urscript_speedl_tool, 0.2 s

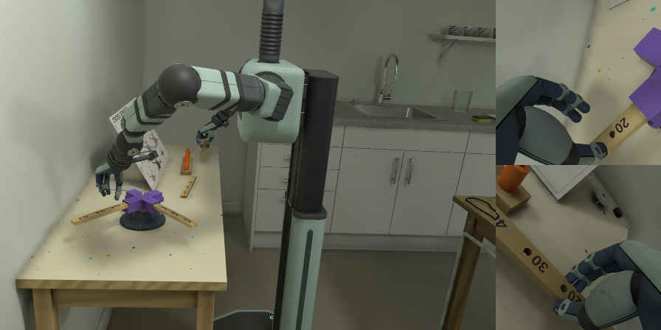R -163 576 2006, -2 100 -1, -100 -2 -2, 16, tips 13 24 104, 19 53 105, 5 53 105, -9 34 50. L -354 501 1178, 0 100 -1, 80 0 -60, 34, tips 12 -16 104, 20 -63 106, 5 -63 105, -8 -34 56. Base. Camera 620, 2 31 95, 100 -7 0

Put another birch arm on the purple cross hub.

speedl(in_tool([0.001, 0.000, -0.002, 0.00, 0.00, 0.00]), a=5) # right
rq_move(251) # right
set_thumb([0.000, -0.005, 0.005]) # right
set_index([0.000, 0.000, 0.000]) # right
set_middle([0.001, 0.005, 0.002]) # right
set_ring([0.000, 0.003, -0.005]) # right
speedl(in_tool([0.000, 0.000, 0.000, 0.00, 0.00, 0.00]), a=5) # left
rq_move(144) # left
set_thumb([0.000, 0.000, 0.000]) # left
set_index([0.000, 0.000, 0.000]) # left
set_middle([0.000, 0.000, 0.000]) # left
set_ring([0.000, 0.000, 0.000]) # left
set_base([0.000, 0.000, 0.00])
